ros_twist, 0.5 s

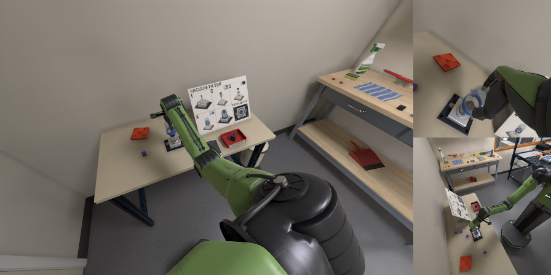R 688 -243 1014, 1 0 -100, 97 -24 1, 33, tips 15 13 125, 16 78 125, 7 45 63, -10 42 56. Head -38 48. Camera 112 -49 1544, 53 -41 -74, -62 -79 0

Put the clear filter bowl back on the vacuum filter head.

twist: {linear: {x: -0.001, y: 0.000, z: -0.045}, angular: {x: 0.01, y: 0.01, z: 0.00}}
gripper: {position: 0.018}
thumb: {thumb_x: 0.000, thumb_y: 0.000, thumb_z: 0.000}
index: {index_x: 0.000, index_y: 0.000, index_z: 0.000}
middle: {middle_x: 0.000, middle_y: 0.000, middle_z: 0.000}
ring: {ring_x: 0.000, ring_y: 0.000, ring_z: 0.000}
head: {pan: 0.00, tilt: 0.00}
